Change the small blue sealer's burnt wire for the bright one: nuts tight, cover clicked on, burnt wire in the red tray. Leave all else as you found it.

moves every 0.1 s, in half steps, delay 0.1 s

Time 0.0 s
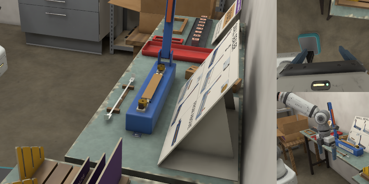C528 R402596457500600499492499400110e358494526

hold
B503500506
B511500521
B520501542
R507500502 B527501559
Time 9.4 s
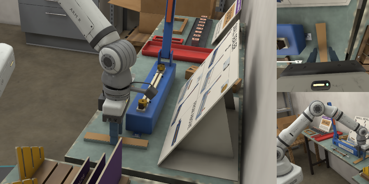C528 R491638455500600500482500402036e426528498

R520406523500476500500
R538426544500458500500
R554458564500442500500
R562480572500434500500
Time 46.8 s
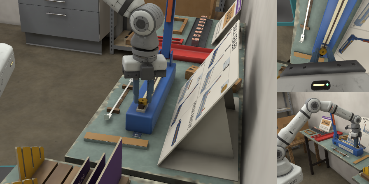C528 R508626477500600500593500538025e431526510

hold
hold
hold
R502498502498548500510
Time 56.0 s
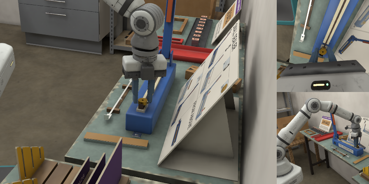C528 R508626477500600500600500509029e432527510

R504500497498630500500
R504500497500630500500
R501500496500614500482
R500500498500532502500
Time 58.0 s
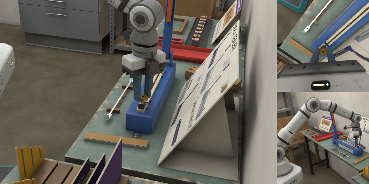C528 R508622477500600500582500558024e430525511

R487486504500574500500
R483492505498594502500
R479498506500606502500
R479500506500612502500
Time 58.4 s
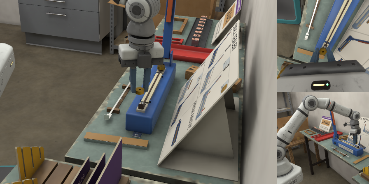C528 R505618478500600500600500506024e427521512

R479500506500614500500
R479500506498614500500
R479500506498612502500
R479498506500612502500
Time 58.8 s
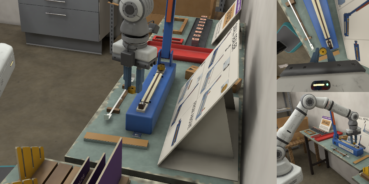C528 R501618479500600500581500442024e424519513

R479502506500610500500
R481504505500606500500
R483514505500594502500
R486528502500578502500
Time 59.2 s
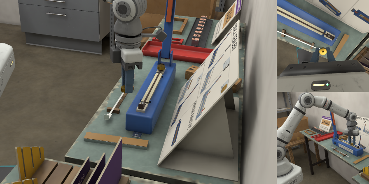C528 R497618480500600500519500402024e422517514

R490552502500556500500
R492572501500538500500
R496582501500520500500
R498582500
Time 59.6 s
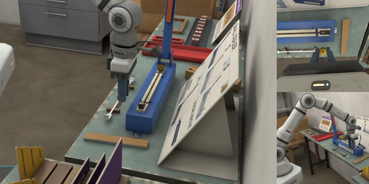C528 R495628481500600500477500403024e424519512

R500566500
R498548500
R500528500
R500516500500500500510
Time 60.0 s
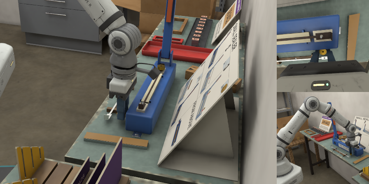C528 R495642481500600500474500403024e429524510

R500506500500500500509
hold
hold
hold
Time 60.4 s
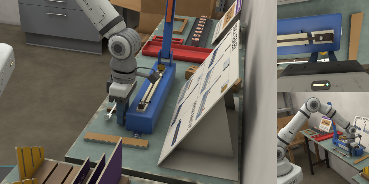C528 R495644481500600500474500403034e430525510

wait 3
R500470500500500500503
R500438502
R503404508500498500500
R509396517500494500500
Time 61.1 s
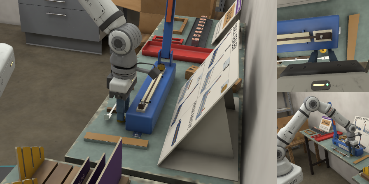C528 R495638481500600500474500403034e428523511

R524410543500482500500
R539436572500470500500
R554468600500458500500
R561488613500454500500
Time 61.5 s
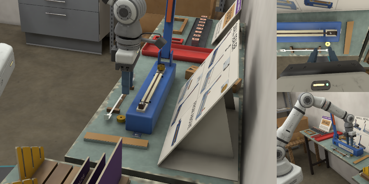C528 R499621489500600500485500401036e423517517

R562500619500452500500
R561502617500452500500
R561502613502452500500
R557502606502456500500
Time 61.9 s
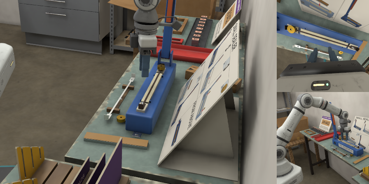C528 R511619512500600499517500402036e429519527

R549500593502462500500
R540500576500470498500
R528500556500478498500
R521500539500484500500
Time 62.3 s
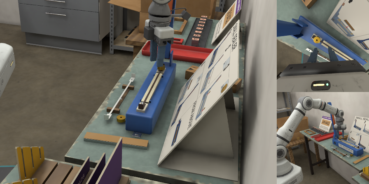C528 R521620532500600500545500411036e436525537

R512500520502490500500
hold
hold
hold
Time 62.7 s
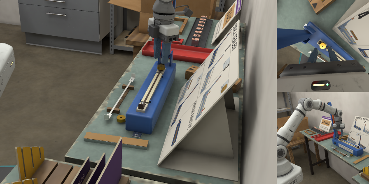C528 R524620536500600500550500414036e438526538

hold
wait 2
R500516500500500500496
R500532502
R500538502
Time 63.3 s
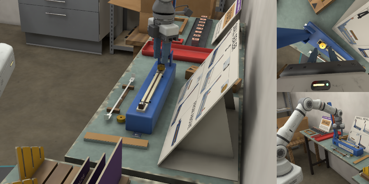C528 R524621536500600500550500413036e438527538

R500530502
R500520500
R500512500
hold
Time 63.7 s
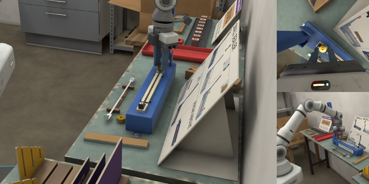C528 R524627536500600500550500413032e440529538

hold
R500498500500500500468
hold
hold
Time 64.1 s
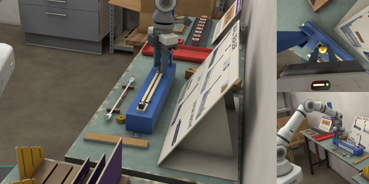C528 R524627536500600500550500413025e440529538

hold
hold
hold
R500500498500484500500
R500500498500462500500
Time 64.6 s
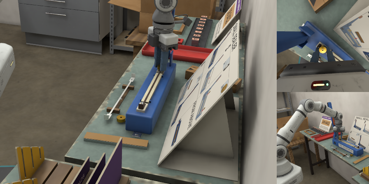C528 R524627536500600500550500413024e440529538

R501500496500430500500
R501500496500406500500
R503500495500392500500
R504500497500390500500
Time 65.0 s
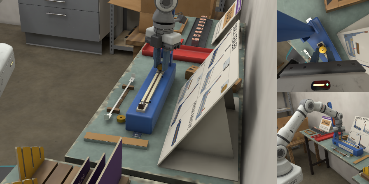C528 R524627536500600500581500441024e440529538

R506500497502388500500
R506500497502388500500
R506500499502388500500
R506500499500404498510
